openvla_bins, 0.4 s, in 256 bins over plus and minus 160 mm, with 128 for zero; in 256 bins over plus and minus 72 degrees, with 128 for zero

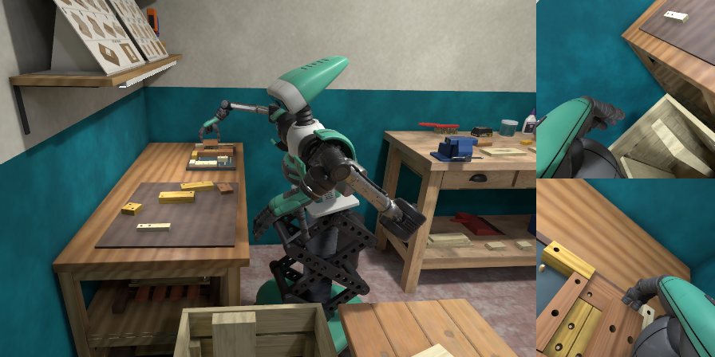R -334 -224 1994, -2 93 38, -100 1 -7, 78, tips 15 -1 124, 23 91 125, 7 92 125, -10 42 56, -22 41 51. L 35 137 851, -4 92 38, 100 7 -6, 96, tips 15 12 123, 21 -106 124, 4 -106 125, -13 -107 122, -28 -104 102. Base. Camera 649, 3 -92 -38

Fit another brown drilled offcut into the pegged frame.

128 129 139 128 128 128 167 128 128 128 128 128 128 128 128 128 128 128 128 128 128 128 128 128 128 128 128 128 255 128 128 128 128 128 128 128 128 128 128 128 128 128 128 128 128 128 128
